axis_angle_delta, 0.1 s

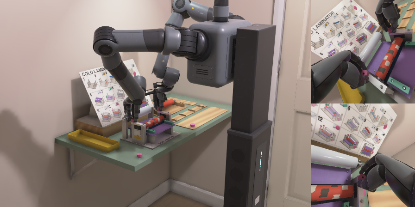R 445 -121 123, 0 0 -100, 88 -48 0, 17, tips 17 29 124, 25 63 125, 6 64 124, -14 43 56. L 446 88 124, 0 0 -100, -88 48 0, 17, tips 18 -30 123, 25 -65 125, 6 -62 123, -14 -43 56. Base. Camera -739 1519 799, 56 -77 -31, -81 -59 0

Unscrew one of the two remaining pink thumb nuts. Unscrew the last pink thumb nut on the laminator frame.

right position: 0.1 -0.1 0.2; rotation: 0.00 0.00 -1.00 3.0; gripper: 2.0; thumb: 0.0 -0.1 0.0; index: 0.0 0.2 0.0; middle: 0.0 0.2 0.0; ring: 0.0 -0.1 0.1
left position: 0.1 0.1 0.2; rotation: 0.00 0.00 -1.00 2.5; gripper: 1.9; thumb: 0.0 0.1 0.0; index: 0.0 0.0 0.0; middle: 0.0 -0.2 0.0; ring: 0.0 0.1 0.1
base: 0.0 0.0 0.0
